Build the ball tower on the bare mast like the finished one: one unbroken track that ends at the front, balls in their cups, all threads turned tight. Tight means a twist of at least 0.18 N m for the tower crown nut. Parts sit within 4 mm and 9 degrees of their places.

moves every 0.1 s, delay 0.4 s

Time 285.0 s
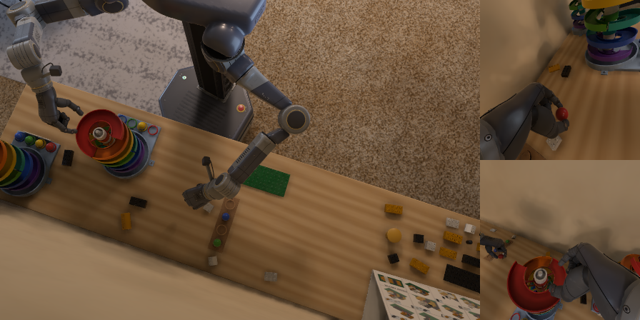C578 R369787341546588491477502403027t515518624i515576626m506543574r490540566l479539559e321785430 L453856299489597522590500543013t515473624i515433625m507456563r490458557l478459551e540792346

L470500542504503502500
L470501542504503502500
L470503542503503502500
L471504542503503501500e479503483
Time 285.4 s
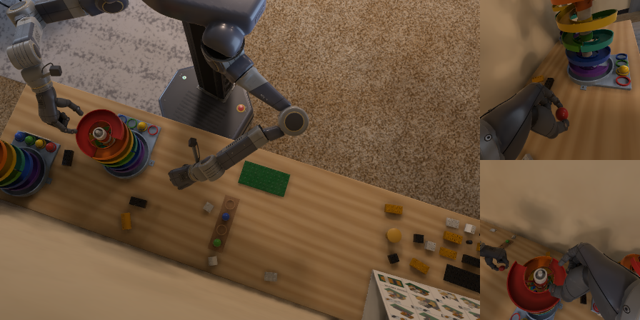C578 R369787341546588490477502403027t515518624i515576626m506543574r490540566l479539559e321785430 L440855317489595528593500538013t515473624i515433625m507455562r490458556l478458551e539790344

L471505541503503501500
L471506541503503501500
L472506540503503501500
L474505537503502502500
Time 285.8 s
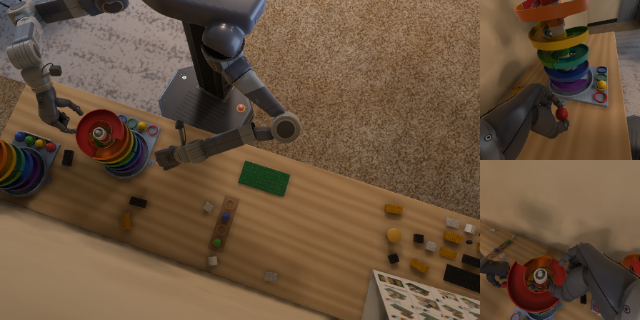C578 R369787341546588490477502403027t515518624i515576626m506543574r490540566l479539559e321785430 L426856336488593533594500533013t515473624i515433625m507455562r489457556l478458551e534791339

L480504529503502501500
L487503520
L493502511
L497500505500500501500
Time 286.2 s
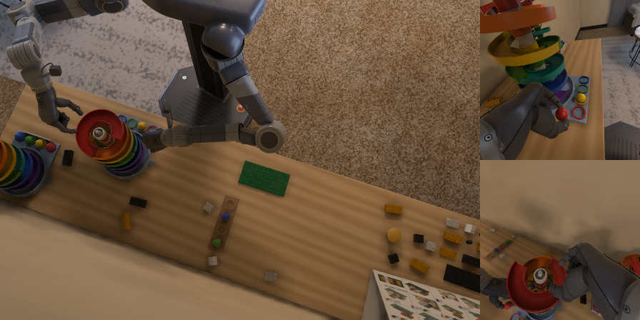C578 R369787341546588490477502403027t515518624i515576626m506543574r490540566l479539559e321785430 L413859354489592538596500529013t515473624i515433625m507455562r489457556l478458551e523796333

hold
hold
hold
hold
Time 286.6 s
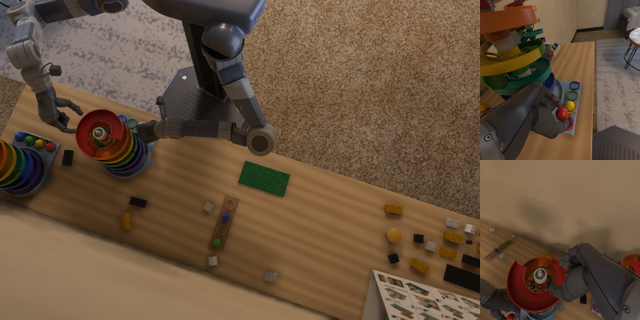C578 R369787341546588490477502403027t515518624i515576626m506543574r490540566l479539559e321785430 L408860361489591541596500527013t515473624i515433625m507455562r489457556l478458551e516803332

hold
Lt502489497r500499500
L501500500
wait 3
L500513502e497502500
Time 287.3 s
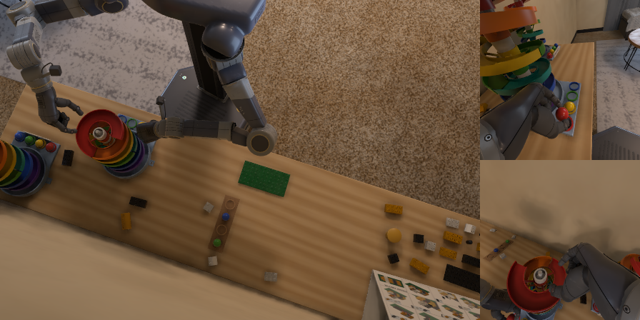C578 R369787341546588490477502403027t515518624i515576626m506543574r490540566l479539559e321785430 L408860361488591541596500527013t516472624i515433625m507455562r490457556l478458551e516803333

L500525502e495508502
L500526502
L501521502
L501516501
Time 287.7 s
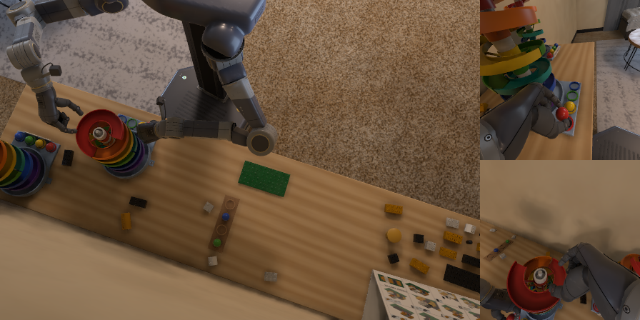C578 R369787341546588490477502403027t515518624i515576626m506543574r490540566l479539559e321785430 L408861361488591541596500527013t516472624i515433625m507455562r490457556l478458551e516803333

L501511500
L500505500
L500501501
hold
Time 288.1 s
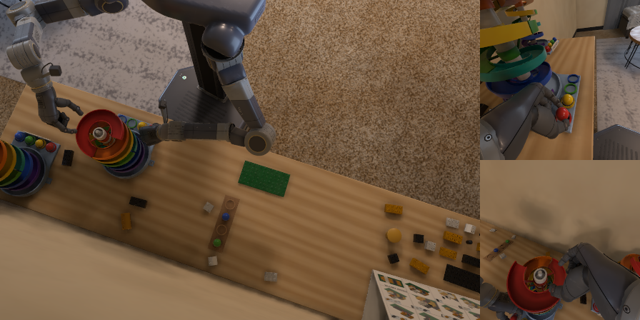C578 R369787341546588490477502403027t515518624i515576626m506543574r490540566l479539559e321785430 L408872362489591541596500527013t516472624i515433625m507455562r490457556l478458551e515807334

hold
Lt500494499i500505499
Lt500501500i500501500
Lt500502500i500498500
Lt500502500i500497500
Lt500502500i500496500
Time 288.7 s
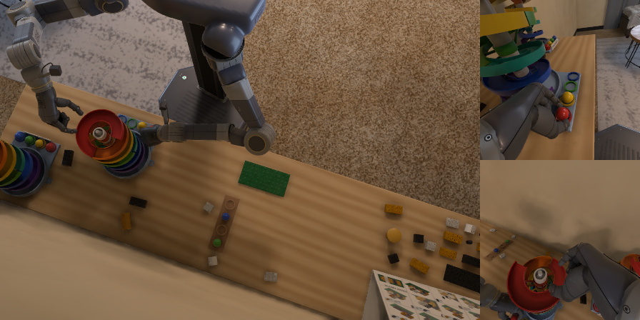C578 R369787341546588490477502403027t515518624i515576626m506543574r490540566l479539559e321785430 L408874362488591541596500527014t516473624i516433625m507455562r490457556l478458551e514808335

Lt500502500
Lt500503500m500501505r500500503l500501501
Li500499500m500502507r500502506l501502505
Li500499500m500502508r500501504l500502504
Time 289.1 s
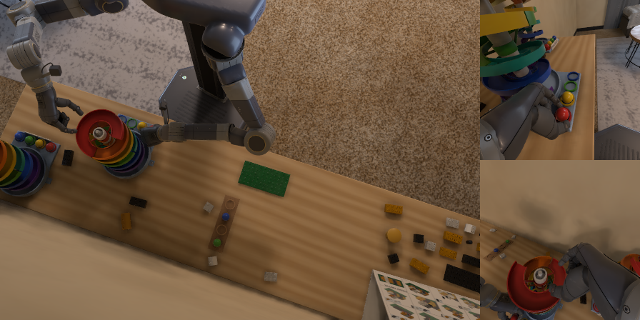C578 R369787341546588490477502403027t515518624i515576626m506543574r490540566l479539559e321785430 L408874362488591541596500527017t516475624i515431625m507455562r490457556l478458551e514809335

Lt500502500m499500506r500502505l501501506
Lt499501500m499499505r500501504
Li500499500r500502503l501501504
Lm500500502r500500502l500500502
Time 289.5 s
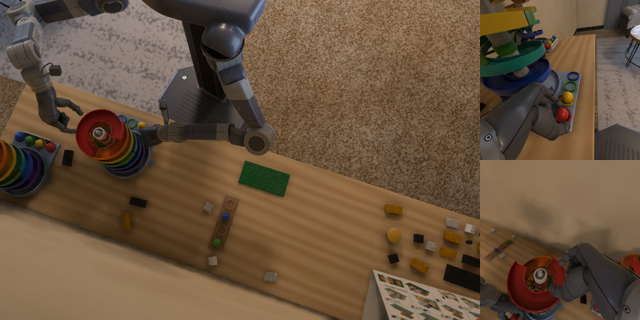C578 R369787341546588490477502403027t515518624i515576626m506543574r490540566l479539559e321785430 L408874362488591541596500527020t516478624i515428625m507456566r490457559l478459552e514809335

L501494501r500500502l500500501
L501485502
L504475504
L510467506499499500500
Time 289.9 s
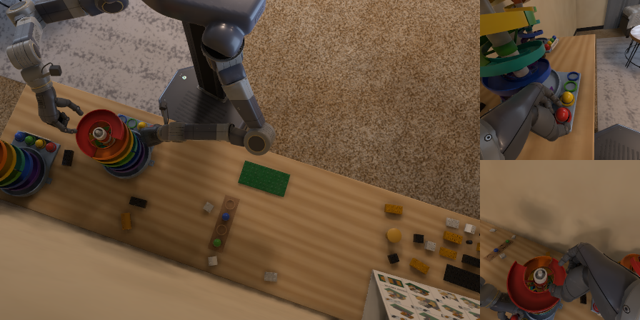C578 R369787341546588490477502403027t515518624i515576626m506543574r490540566l479539559e321785430 L408874362488591541596500527022t515479624i515427625m506456573r490459564l479461558e514809335

L519465499499496500500
L526468484498494500500
L530472473498492500500e534466507
L532474469498492500500
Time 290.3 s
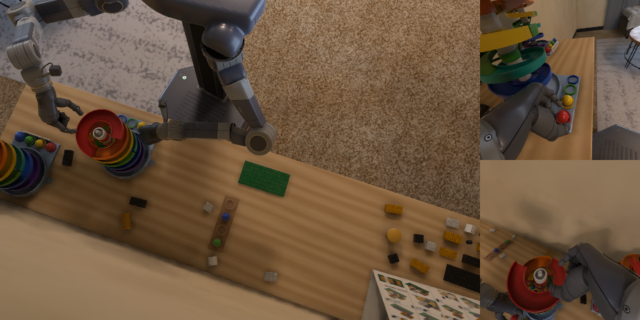C578 R369787341546588490477502403027t515518624i515576626m506543574r490540566l479539559e321785430 L408869362488591541596500527022t515479624i515427625m506457574r490460566l478461559e516807334

L531475468497492500500
L531475468497492500500
L531475468497492500500
L531475468497492500500
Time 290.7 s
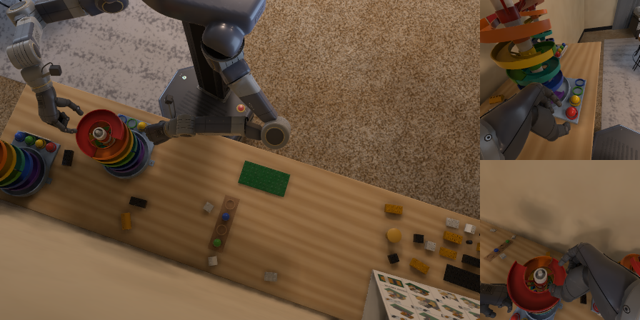C578 R369787341546588490477502403027t515518624i515576626m506543574r490540566l479539559e321785430 L419853356485592537593501536022t515479624i515427625m506457574r490460566l478461559e529797337

L530475468498492500500
L530475468498492500500e518481524
L531475468497492499500
L531475468497492499500
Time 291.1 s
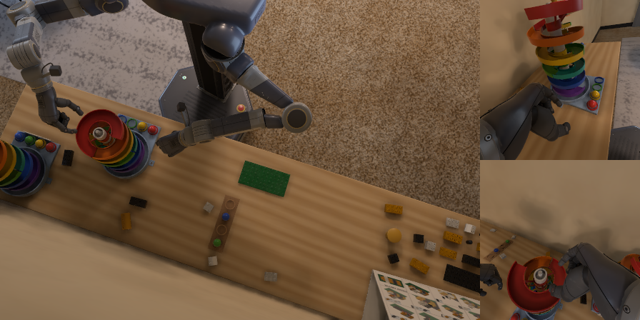C578 R369787341546588490477502403027t515518624i515576626m506543574r490540566l479539559e321785430 L431844343481593531589503546022t515479624i515427625m506457574r490460566l478461559e543782346

L530475468497492499500
L530475469497492499500e507492515
L530476469498492500500e506492512
L529477470498492499500e503492509
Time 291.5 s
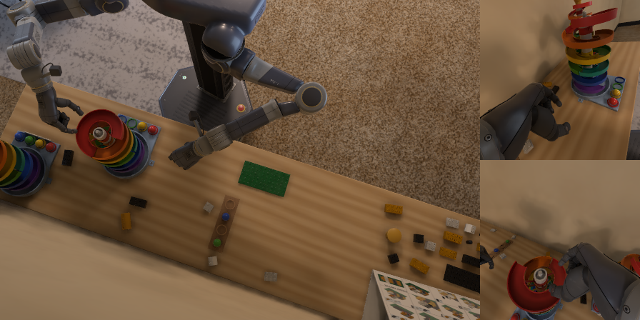C578 R369787341546588490477502403027t515518624i515576626m506543574r490540566l479539559e321785430 L444833328477594524582505557022t515479624i515427625m506457574r490460566l478461559e551774358

L524480475497494499500e502494505
L518484481498495499500e501495503
L512490488e501496501
L505495496499499500500
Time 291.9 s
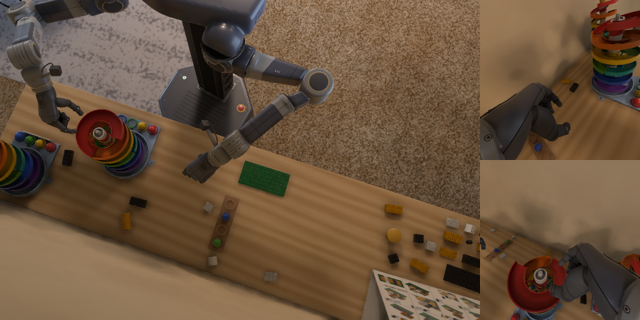C578 R369787341546588490477502403027t515518624i515576626m506543574r490540566l479539559e321785430 L459820311475595517573507567022t515479624i515427625m506457574r490460566l478461559e555771365

hold
L499500502500500500500
hold
B500502500
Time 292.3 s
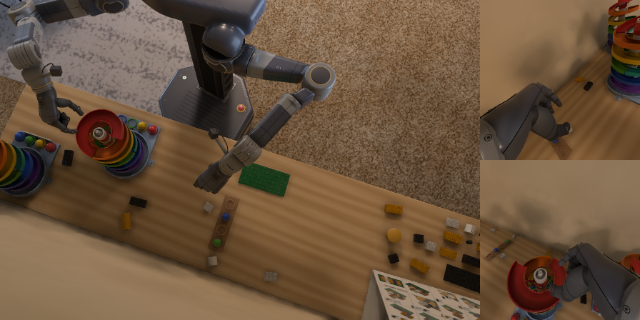C578 R369787341546588491477502403027t515518624i515576626m506543574r490540566l479539559e321785430 L468814302476596512568508573022t515479624i515427625m506457574r490460566l478461559e556769367

B498508500
B497516500
B495525500
B494533500
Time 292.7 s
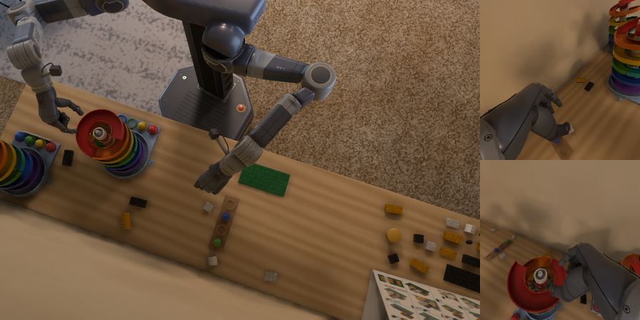C578 R369787341546588490477502403027t515518624i515576626m506543574r490540566l479539559e321785430 L468813301475596512568508573022t515479624i515427625m506457574r490460566l478461559e556768367

B493540500
B492545501
B490551501
B489556500
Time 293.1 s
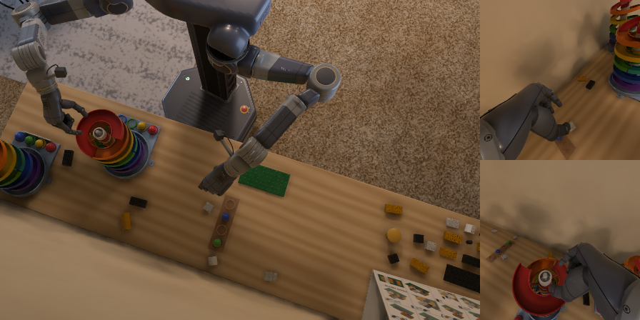C578 R375787339546588490477502403027t515518624i515576626m506543574r490540566l479539559e327785428 L473813300476596512568508573022t515479624i515427625m506457574r490460566l478461559e562768365

B489560500
B489562500
B488564501
B488564501
